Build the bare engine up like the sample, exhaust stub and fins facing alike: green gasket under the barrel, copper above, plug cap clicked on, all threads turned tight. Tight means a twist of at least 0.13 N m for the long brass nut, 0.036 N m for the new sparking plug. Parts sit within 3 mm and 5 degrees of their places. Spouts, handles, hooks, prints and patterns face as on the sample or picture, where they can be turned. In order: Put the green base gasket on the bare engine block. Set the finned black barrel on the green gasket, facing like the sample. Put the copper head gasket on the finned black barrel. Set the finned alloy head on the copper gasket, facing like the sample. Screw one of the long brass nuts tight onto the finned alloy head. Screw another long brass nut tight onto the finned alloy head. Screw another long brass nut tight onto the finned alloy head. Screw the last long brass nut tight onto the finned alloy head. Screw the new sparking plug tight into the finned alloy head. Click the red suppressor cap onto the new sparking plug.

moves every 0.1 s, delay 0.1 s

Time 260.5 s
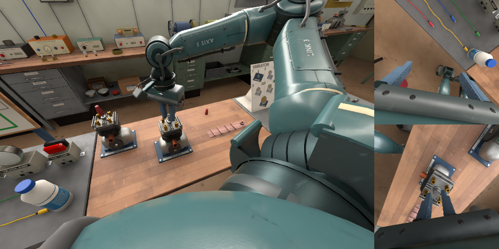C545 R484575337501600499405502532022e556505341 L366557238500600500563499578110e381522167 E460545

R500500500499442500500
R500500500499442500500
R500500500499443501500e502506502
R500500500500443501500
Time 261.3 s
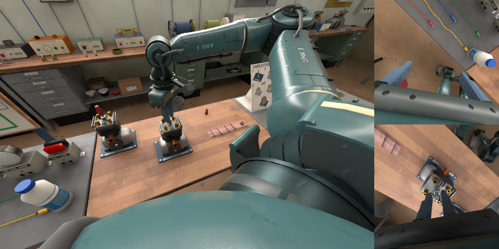C545 R484575337501600499476500403022e557510343 L366557238500600500563499578110e381522167 E460545

R500500500499442500500
R500500500499442500500e501503501
R500500500500442500500
R500500500500444500500
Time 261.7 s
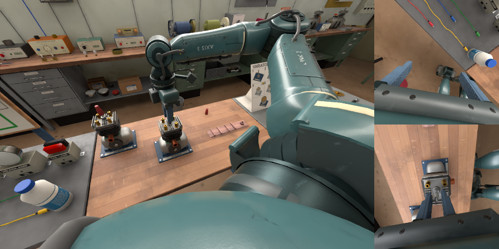C545 R484574337501600499555498417022e557512343 L366557238500600500563499578110e381522167 E460545

R500500500499453500500
R500500500499466500494
R500500500500482500500e501499500
R500500500500494500494
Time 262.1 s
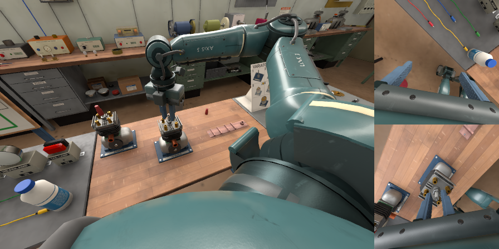C545 R484574337502600499595498469017e557514344 L366557238500600500563499578110e381522167 E460545

hold
R500500500500500500497
hold
R500500500500500500497
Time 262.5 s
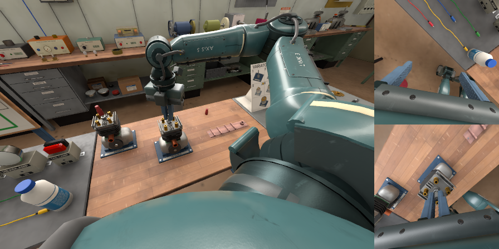C545 R484574337502600499597498475008e557514344 L366557238500600500563499578110e381522167 E460545

hold
R500500500500503500500
R500500500500515500500
R500500500500530500500
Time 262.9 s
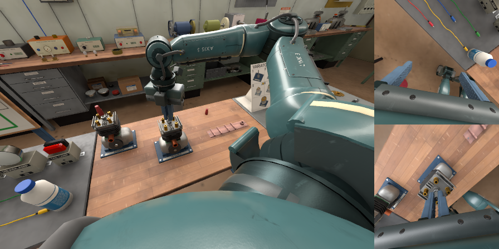C545 R484574337501600499596498473008e557514344 L366557238500600500563499578110e381522167 E460545

R500500500500544500500e500494498
R500500500501552500500
R500500500501556500500
R500500500500559500500
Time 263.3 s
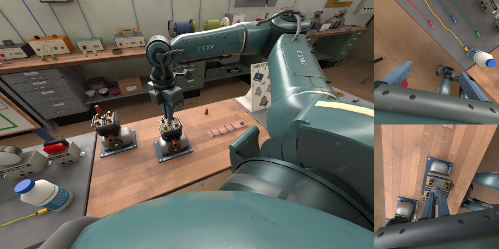C545 R484574337501600499567499426008e557512343 L366557238500600500563499578110e381522167 E460545

R500500500500559500500e499493498
R500500500500559499500
R500500500500558499500
R500500500500559500500
